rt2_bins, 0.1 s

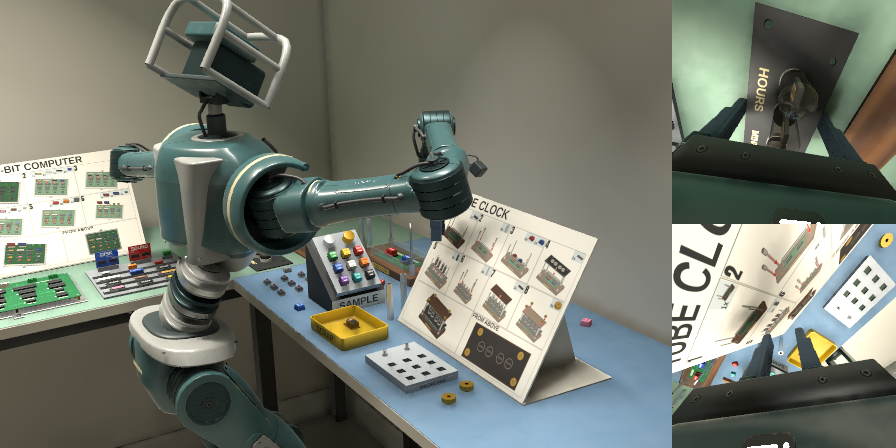R 382 -233 1007, 0 0 -100, -69 -73 0, 32. L 261 462 813, -1 0 -100, 100 0 -1, 99. Base. Camera -531 -1579 1512, 44 85 -28, 88 -47 -5

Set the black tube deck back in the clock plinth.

0 128 128 128 128 128 128 181 128 128 132 128 128 128 51 128 128 128
